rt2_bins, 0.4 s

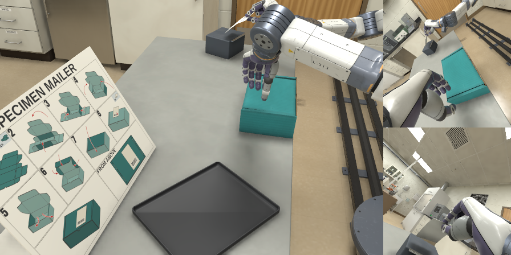R 688 -345 948, 80 -42 -42, 38 -20 91, 0, tips 15 41 124, 17 53 125, 7 43 68, -10 41 61, -22 40 55. L 646 169 928, 0 0 -100, -8 100 0, 33, tips 15 -23 124, 21 -71 125, 4 -71 125, -13 -72 122, -28 -74 109. Base. Camera 715 996 1374, 11 -81 -57, -99 -14 0

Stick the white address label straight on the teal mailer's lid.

0 107 198 132 128 127 148 255 128 128 128 128 128 128 128 128 128 128 128 128 128 128 128 128 128 128 128 128 128 165 128 128 128 128 128 128 128 128 128 128 128 128 128 128 128 128 128 128
